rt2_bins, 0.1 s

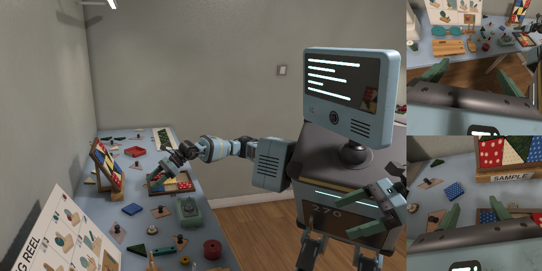R 239 -723 65, 70 -44 -57, -54 -84 -1, 68. L 391 18 249, 27 -80 -54, -94 -34 3, 110. Base. Camera 1061 41 637, -81 -50 -31, -53 85 0

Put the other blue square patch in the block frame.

0 142 130 128 128 129 140 90 128 128 128 128 128 128 0 128 128 128
